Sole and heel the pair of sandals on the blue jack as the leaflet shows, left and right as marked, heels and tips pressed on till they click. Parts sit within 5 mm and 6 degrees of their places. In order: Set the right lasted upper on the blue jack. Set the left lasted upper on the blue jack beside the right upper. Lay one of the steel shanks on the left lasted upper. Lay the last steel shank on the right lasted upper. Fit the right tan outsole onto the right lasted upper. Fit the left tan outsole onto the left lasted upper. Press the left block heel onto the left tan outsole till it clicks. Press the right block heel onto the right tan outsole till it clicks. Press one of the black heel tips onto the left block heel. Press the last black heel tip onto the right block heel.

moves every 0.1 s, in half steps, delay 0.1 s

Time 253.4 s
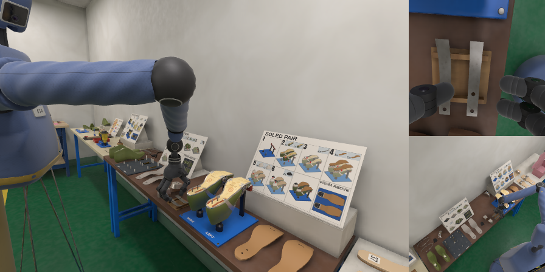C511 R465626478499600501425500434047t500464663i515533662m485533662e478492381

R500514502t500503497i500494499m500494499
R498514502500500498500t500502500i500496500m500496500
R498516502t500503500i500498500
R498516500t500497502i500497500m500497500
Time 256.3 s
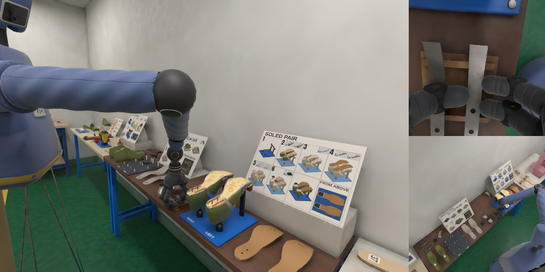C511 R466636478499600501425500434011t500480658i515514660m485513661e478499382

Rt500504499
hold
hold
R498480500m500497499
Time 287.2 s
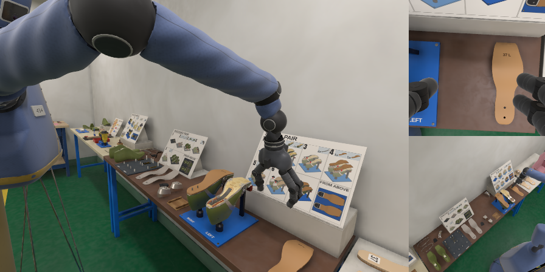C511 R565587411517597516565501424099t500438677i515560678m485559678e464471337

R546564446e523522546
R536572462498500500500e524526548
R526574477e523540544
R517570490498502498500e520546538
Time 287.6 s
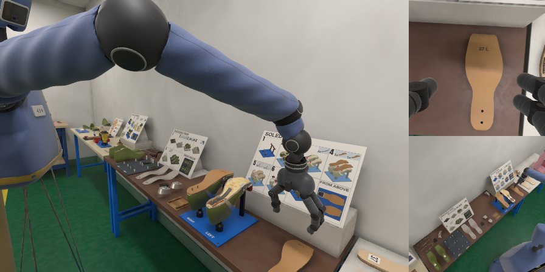C511 R576601399514598513565501424099t500438677i515560678m485560678e468476346

R510560497
R502544504
R500530504
R498514504
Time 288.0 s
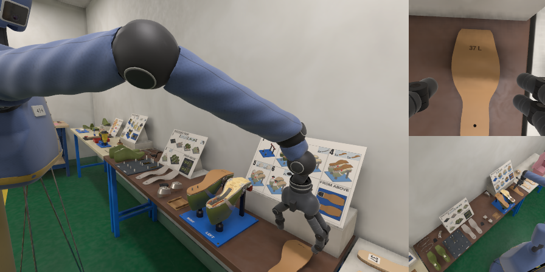C511 R579615397514598512565501424099t500438677i515560678m485560678e471483351

hold
hold
hold
R503510506500498500500
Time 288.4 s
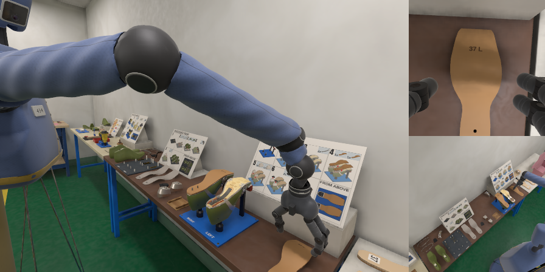C511 R579617398514598512565500424099t500438677i515560678m485560678e471485351

R507524509498496500500
R509536511
R507536511
R503532506
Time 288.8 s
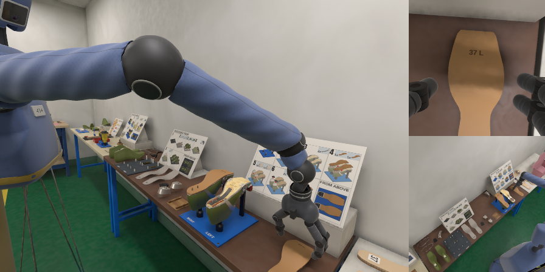C511 R581623400514598512566500425099t500438677i515560678m485560678e473489356

R500524504
R498518504
R498512504
R500504502
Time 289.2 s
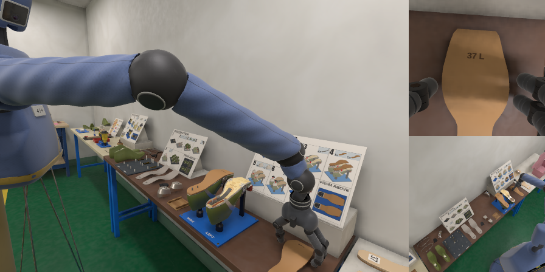C511 R582630400514598512566500425099t500438677i515560678m485560678e474493359

hold
hold
hold
R496496500
Rt500505500i500495500m500495500
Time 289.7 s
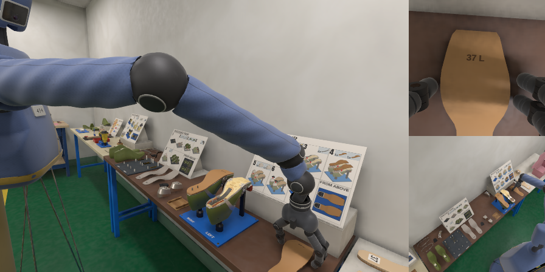C511 R582631401514598512566500425099t500438677i515560678m485560678e474494360

Rt500506500
Ri500495500m500495500
Ri500495500m500495500
Ri500495500m500495500
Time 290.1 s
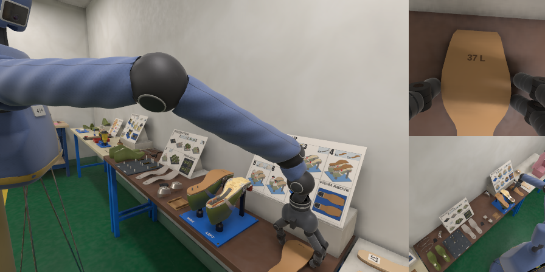C511 R582631401514598512566500425089t500444677i515555678m485555678e474494359

Rt500502500i500495500m500495500
Rt500499500i500495500m500500501
Ri500495500m500501500
Rt500502500i500499500m500498500
Rt500508500i500497500m500494500
Rt500512500i500494500m500492500
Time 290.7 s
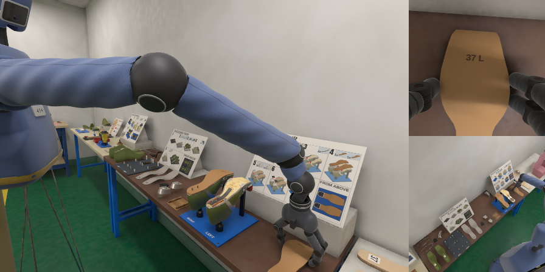C511 R582631401514598512566500425086t500443677i515549678m485552678e474494359

Rt500512499i500492499m500491499
Rt500512499i500490499m500490499
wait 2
R496474500
R496450500
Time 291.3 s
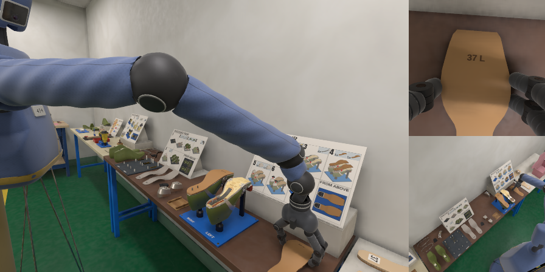C511 R582631401514598512566500425082t500445677i515549678m485551678e474494359

R494422503502500500500
R489406507502500498500
R480396514504498496500
R471396526506498495500e482440470
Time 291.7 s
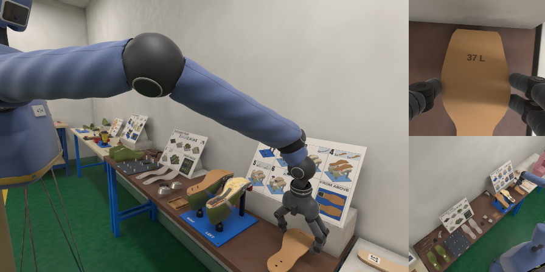C511 R582616401515598513566500425082t500445677i515549678m485551678e472485354

R458402537506500495500e480444468
R447412548506500495500
R438428557506498495500
R433438564507498493500
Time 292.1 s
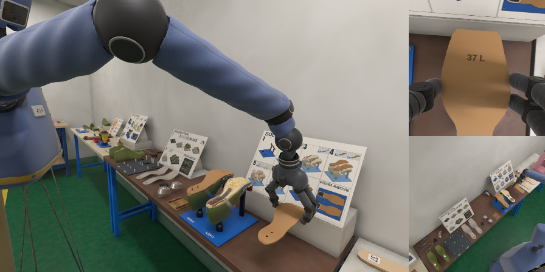C511 R572594410520596517566499425082t500445677i515549678m485551678e464468341

R427450569507498493500
R424460573507498495500
R422470575506498495500
R420478578506498495500
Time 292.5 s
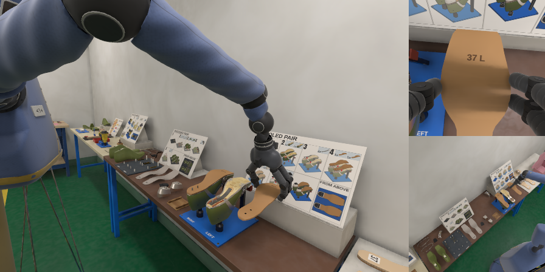C511 R559585424525594522567499426082t500445677i515549678m485551678e461465335

R422484575506500495500e498494500
R425488569504500498500
R435492562
R447498550
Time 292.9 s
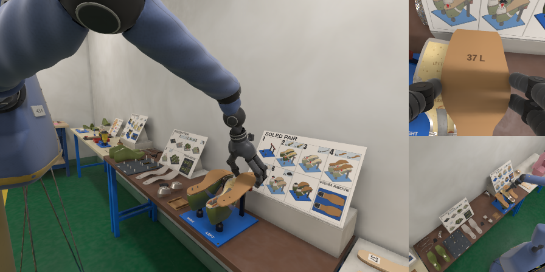C511 R540581442529592525567499426082t500445677i515549678m485551678e460462335

R466506534
R482514516
R493510505
hold
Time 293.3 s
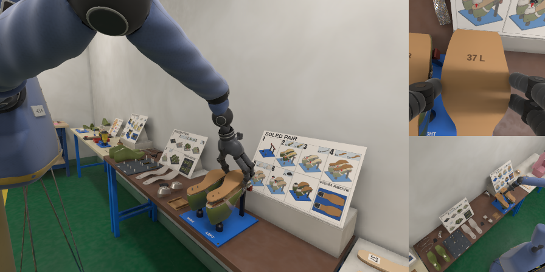C511 R534583448528593525567499426082t500445677i515549678m485551678e461463337

hold
hold
R496496502
hold
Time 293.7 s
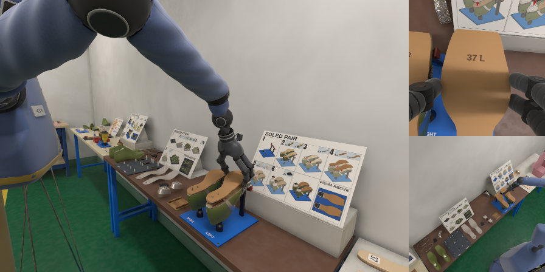C511 R534584448528593525567500426082t500445677i515549678m485551678e461463337

R498500502
R498502502498500502500
R498506500
R498508500
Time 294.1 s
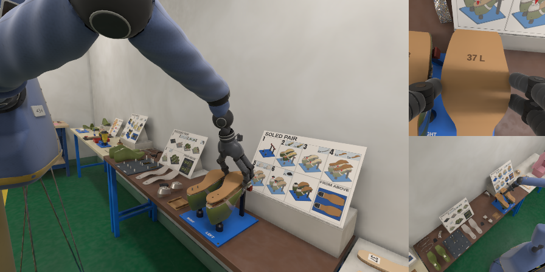C511 R534584448527593525568500426082t500445677i515549678m485551678e462463338

R496510500
R496510502
R498510502
R498510500
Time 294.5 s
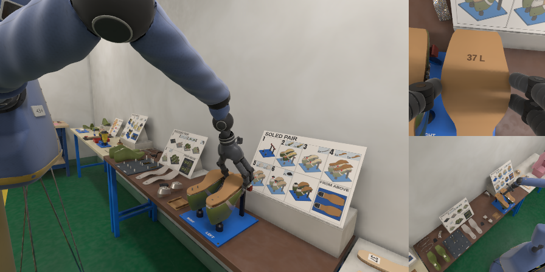C511 R534588448527593525567500426082t500445677i515549678m485551678e462465338

R496508500
R496506500
R498502500
hold
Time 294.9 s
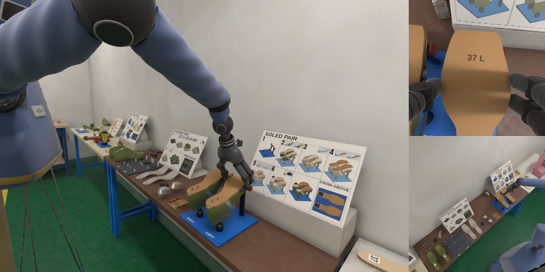C511 R534590448527593525567500426082t500445677i515549678m485551678e463466339

hold
R496498502t500509500i500493500m500493500
Rt500503500i500498500m500498500
Rt500499500i500501500m500501500
Rt500498500i500502500m500502500
Rt500497500i500503500m500503500
Rt500496500i500504500m500504500
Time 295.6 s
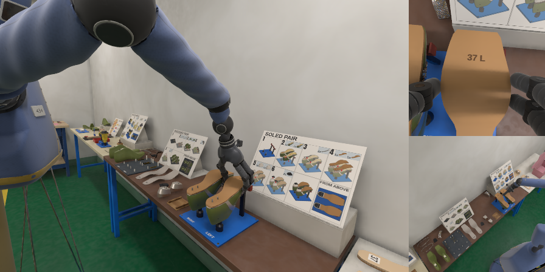C511 R534590448527593525567500426086t500443677i515552678m485553678e463466339

Rt500495500i500508500m500507500
Rt500497500
Rm500503500
hold
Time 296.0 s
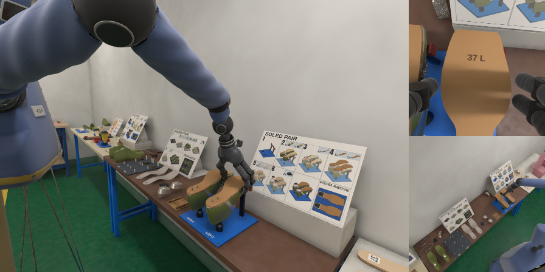C511 R534590448527593525567500426098t500439677i515559678m485559678e463466339

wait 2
R498478500t500510500i500491500m500492500e498488502
R494458501t500513499i500488500m500488500
R483452510i500488499m500488499
R468460518t500509493i500489493m500489493
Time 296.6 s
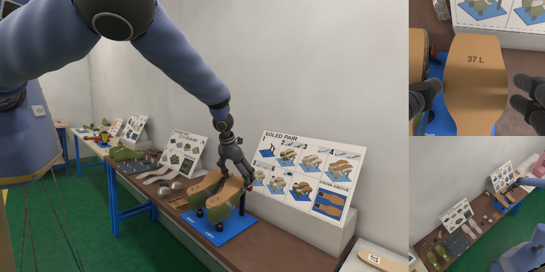C511 R534586448527593525567500426083t500447677i515553678m485553678e462463338

R447476532500500496500t500510500i500492500m500492500
R426494543501502492500t500503496i500497496m500498496
R411508550505502487500t500511496i500492498m500492498
R405512553504502485500t500523491i500482495m500482495e508504515
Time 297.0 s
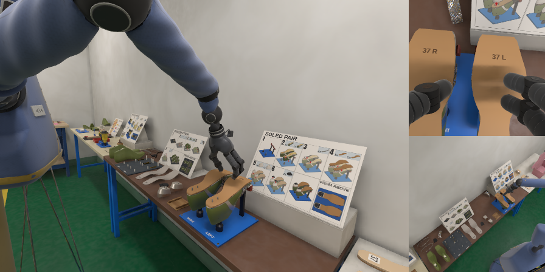C511 R524581454530592525567498426062t500458674i515542675m485542675e461461339

R403516553504504483500t500502499i500499499m500498499e514502531
R406518555504504485500t500488501i500508499m500508499e519506540
R406524555505502487500e522510550
R405524553503502490500e525510564
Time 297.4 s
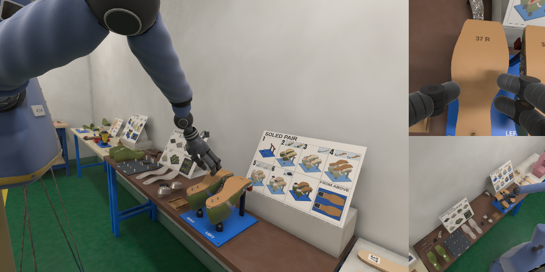C511 R503585466541587527564493424049t500465669i515536672m485536672e464461346

R405526551501502494500e527510573
R407528553e524504588
R409530553500500502500
R409530553499500506500
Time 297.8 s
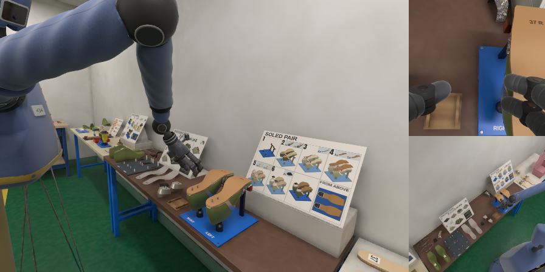C511 R483591477547584528563491423063t500457670i515542671m485542671e470461364

R411532550497500510500
R411536550496498515500e512514591
R413540550494498517500
R417544548494498517500
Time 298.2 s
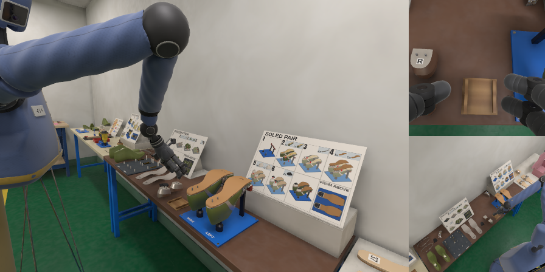C511 R464599488540588527564494423063t500456670i515542671m485542671e473463386

R425550545496498517500
R434554540496498515500
R451554532497498510500e506546550
R471550526e506544534
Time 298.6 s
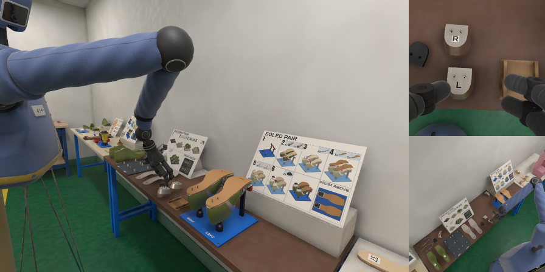C511 R447610498529593524565499424063t500456670i515542671m485542671e475470404

R488542517e506538515
R497532510
R500514504
hold
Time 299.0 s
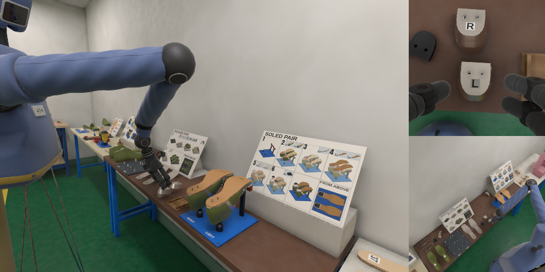C511 R444620502527593523565500424063t500456670i515542671m485542671e476478411

R498498500
hold
hold
hold
R505508509
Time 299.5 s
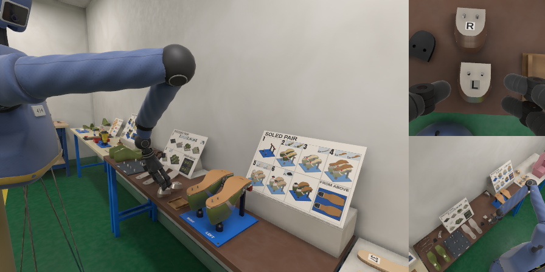C511 R444620502527593524565500424063t500456670i515542671m485542671e476478411

R512520517500498500500
R512530517
R512532513
R509530511
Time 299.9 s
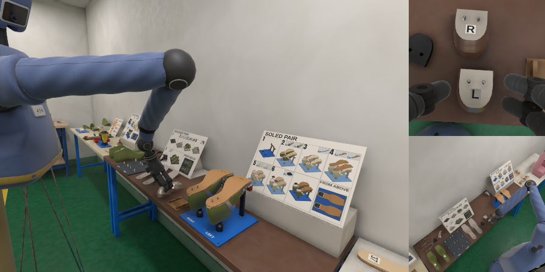C511 R447626505527593524566500425063t500456670i515542671m485542671e477484412

R505524507
R503518506
R502514504
hold
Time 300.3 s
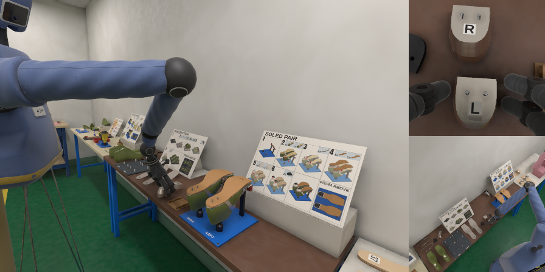C511 R448631506527593524566500425063t500456670i515542671m485542671e477488413

R498500502
hold
hold
Rt500502498i500496494m500496494
Rt500506492i500495493m500495493
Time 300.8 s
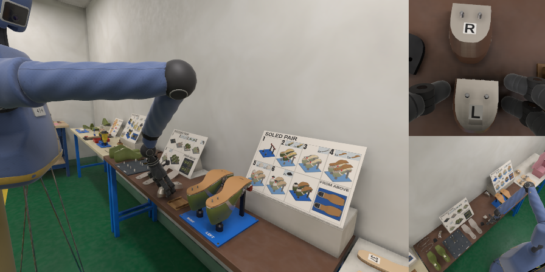C511 R449632507527593524566500425063t500456670i515542671m485542671e477489413

Ri500495492m500495492
Ri500496494m500496494
Rt500501498i500496496m500496496
Rt500501498i500496498m500500499
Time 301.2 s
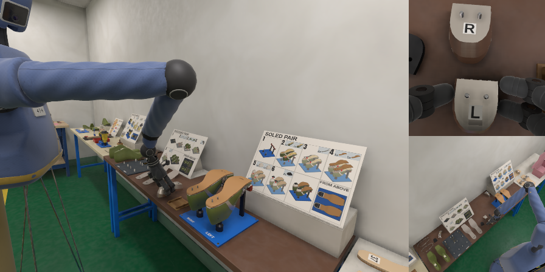C511 R449632507527593524566500425050t500462662i515534661m485535662e477489413

Rt500497505i500496500m500501501
Rt500496506i500495500
Ri500495500
Ri500495500
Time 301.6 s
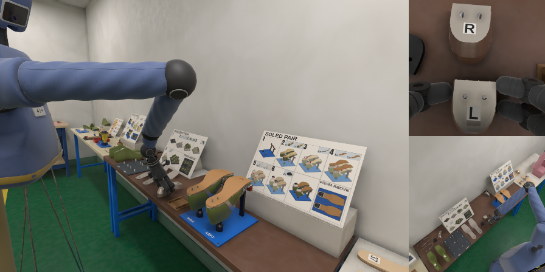C511 R449632507527593524566500425052t500459666i515530660m485536662e477489413

Rt500502499i500499500
Rt500517489i500492496m500491497
R498498500t500528482i500484492m500482493
Rt500532479i500476487m500477490
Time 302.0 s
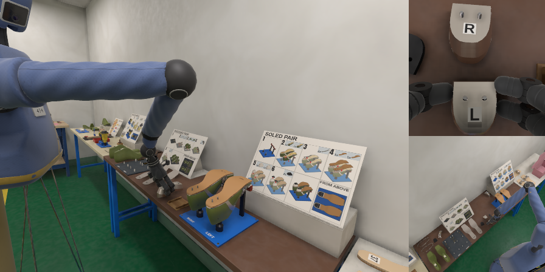C511 R449632507527593524566500425046t500463663i515529661m485534661e477489413

Rt500530483
hold
hold
R498478500
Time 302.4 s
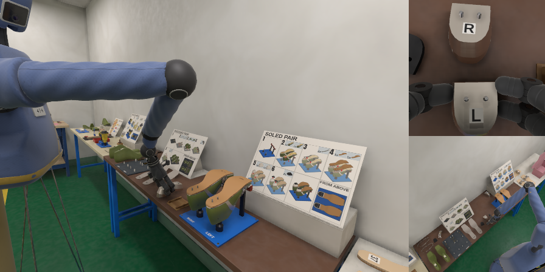C511 R449632507527593524566500425046t500463662i515529660m485533661e477489413

R498460498
R496452482e499462476
R496452464500500498500
R504448443499502494500
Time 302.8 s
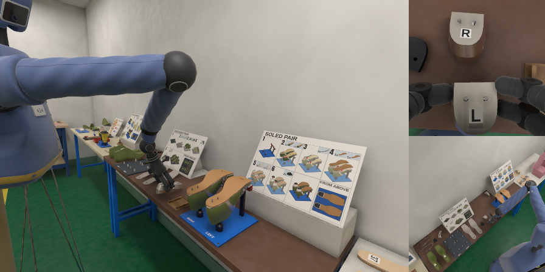C511 R449624504528593524566500425046t500463662i515529660m485533660e477483410

R513450424499506490500
R521450417501506488500e496460428
R526452414500506486500t500530484i500475487e493460424
R531452416500506484500e492464416
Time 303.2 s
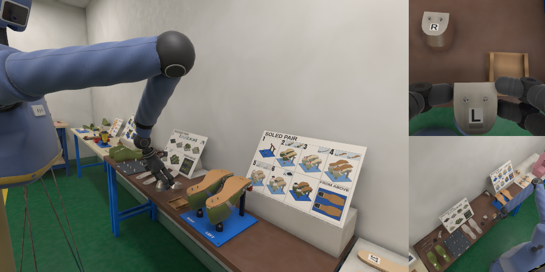C511 R453613487535591524563496423046t500463662i515529660m485532660e476474397

R535454417500506486500e488470413
R539456417501506488500e484476397
R541456417503506488500e480484379
R543458421503504492500e472492362
